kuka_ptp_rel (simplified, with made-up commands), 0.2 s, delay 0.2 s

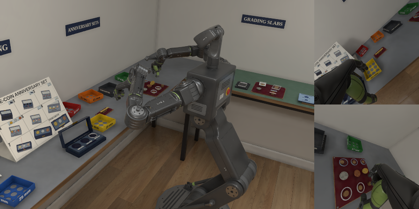R joints 95 47 -97 100 -124 91 -90, 551 -276 137, -3 -6 -100, 79 -61 1, 33, tips 15 13 109, 15 80 111, 6 43 74, -10 40 66, -22 39 60. L joints 58 75 -37 138 70 -91 55, 382 280 202, -1 0 -100, -100 0 1, 77, tips 15 -1 125, 24 -93 125, 6 -93 125, -10 -40 66, -22 -39 60. Torso joints 419. Base. Camera -557 1479 944, 47 -76 -45, -83 -55 6

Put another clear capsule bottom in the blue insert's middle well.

R: PTP_REL {A1 -1.86, A2 3.90, A3 -0.69, A4 1.15, A5 -1.94, A6 -6.31, A7 -4.12}
R: GRIP(33.1)
L: GRIP(76.3)
SET_base({forward 0.1, left -0.3, turn_left -0.02})
